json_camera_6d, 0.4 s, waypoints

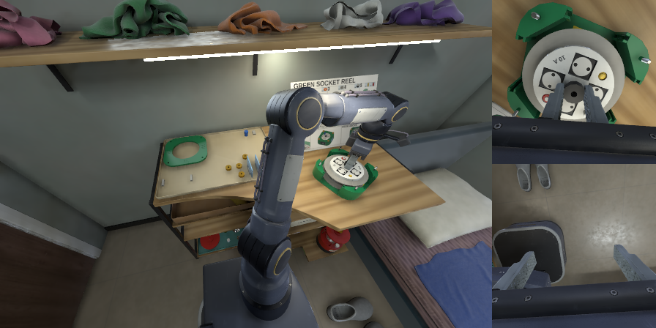R 420 574 103, 0 68 73, 20 72 -67, 110. L 388 -3 616, 0 68 73, -59 59 -55, 27. Base. Head 78 47. Camera 1309, 0 -68 -73
{"right": {"position": [0.420, 0.574, 0.103], "rotation": [0.980, -0.145, 0.137, 0.200, 0.718, -0.667], "gripper": 0.110}, "left": {"position": [0.388, -0.003, 0.616], "rotation": [0.806, 0.431, -0.406, -0.592, 0.589, -0.550], "gripper": 0.027}, "base": [0.000, 0.000, 0.000], "head": [1.370, 0.821]}

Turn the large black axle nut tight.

{"right": {"position": [0.420, 0.574, 0.103], "rotation": [0.980, -0.146, 0.136, 0.200, 0.718, -0.667], "gripper": 0.110}, "left": {"position": [0.388, -0.001, 0.618], "rotation": [0.062, 0.733, -0.678, -0.998, 0.048, -0.039], "gripper": 0.000}, "base": [0.000, 0.000, 0.000], "head": [1.369, 0.821]}
